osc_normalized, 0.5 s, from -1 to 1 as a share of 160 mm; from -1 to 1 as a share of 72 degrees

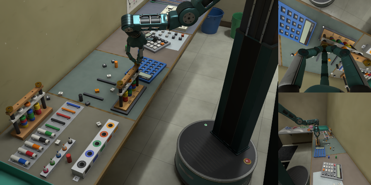R 456 -279 191, 1 0 -100, 91 41 1, 10, tips 0 -14 153, 11 7 153, -11 6 152. Base. Camera 1135 788 1008, -42 -65 -63, -84 54 0

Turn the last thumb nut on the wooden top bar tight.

[0.003, 0.004, 0.009, 0.003, 0.002, 0.680, 0.87, 0.000, 0.006, -0.007, -0.009, -0.004, -0.008, 0.000, 0.000, 0.000, 0.000, 0.000, 0.000]
